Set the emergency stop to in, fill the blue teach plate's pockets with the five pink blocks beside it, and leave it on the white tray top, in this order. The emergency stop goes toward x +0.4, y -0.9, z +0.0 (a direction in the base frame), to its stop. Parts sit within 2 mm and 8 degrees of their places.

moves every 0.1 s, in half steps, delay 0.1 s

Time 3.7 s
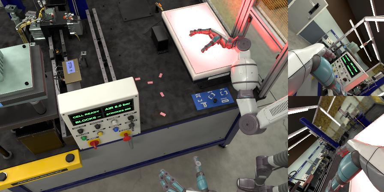C557 R572777525406508466466498594119t521486652i530630654m506630655e642827417 L529746332460508591592509539119t521513652i530370654m506370654e653826268

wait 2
B502502499
B504505497
B506508495
B507510494
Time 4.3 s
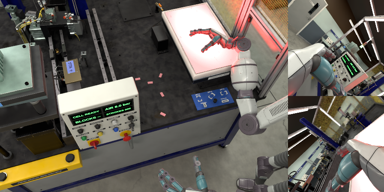C557 R572777525406508467466498594119t521486652i530630654m506630655e641827417 L528746333461509592592509539119t521513652i530370654m506370654e652826267

B509512493
B511514491
B513516489
B515518488
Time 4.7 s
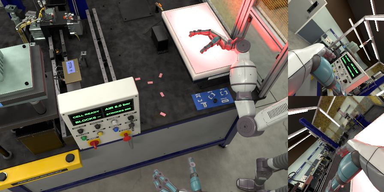C557 R570777524406508468468498595119t521486652i530630654m506630655e638827414 L523746332462508592592509537119t521513652i530370654m506370654e646826264

B516520487
B518523486
B519525484
B521527483
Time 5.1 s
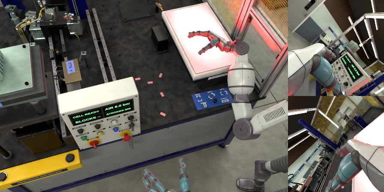C557 R568777521404508472472498596119t521486652i530630654m506630655e632827409 L513746332466508594594509533119t521513652i530370654m506370654e634826260

B523528482
B524530481
B526532480
B527534479
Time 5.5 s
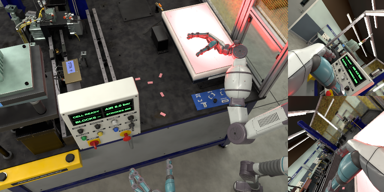C557 R566777518403508477476498597119t521486652i530630654m506630655e623827403 L502746331470508595595509529119t521513652i530370654m506370654e618826253

B528535478
B529536477
B530537476
B531538475
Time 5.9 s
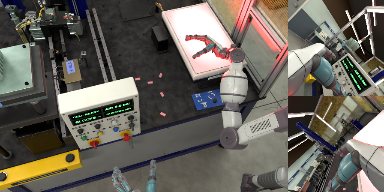C557 R561777514402508483483498599119t521486652i530630654m506630655e612827396 L485746332477508597597509522119t521513652i530370654m506370654e598826247

B532539475
B532540474
B533541474
B534542473
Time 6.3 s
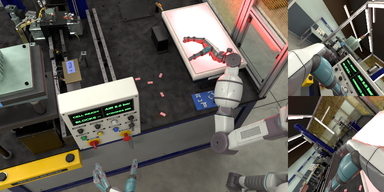C557 R557777510401508490490498600119t521486652i530630654m506630655e599827389 L467746334484508598598509515119t521513652i530370654m506370654e574826241

B534542473
B534543473
B534543473
B535543473
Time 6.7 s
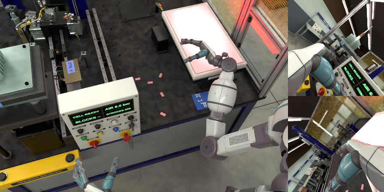C557 R551777506400508498498498600119t521486652i530630654m506630655e585827382 L449746338492508599599509508119t521513652i530370654m506370654e549826237

B535542472
B535542472
B534542473
B534542474
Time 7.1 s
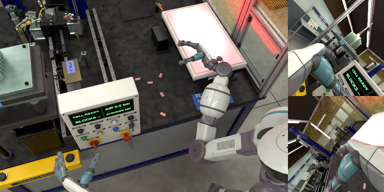C557 R546777503400508506506498600119t521486652i530630654m506630655e569827377 L430746343500508600600509500119t521513652i530370654m506370654e522826235

B533542474
B533541474
B532540474
B531539475
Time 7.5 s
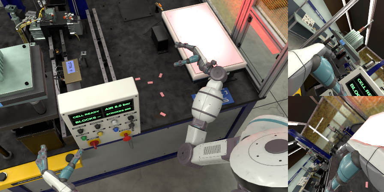C557 R540777500401508513513498599119t521486652i530630654m506630655e554827372 L413746349507508599599509492119t521513652i530370654m506370654e496826234

B530538476
B530536477
B529535477
B527534478
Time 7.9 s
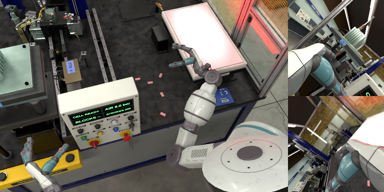C557 R535777498402508520520498598119t521486652i530630654m506630655e540827369 L398746355514508599599509486119t521513652i530370654m506370654e473826235

B526533479
B525531481
B523529482
B521527483
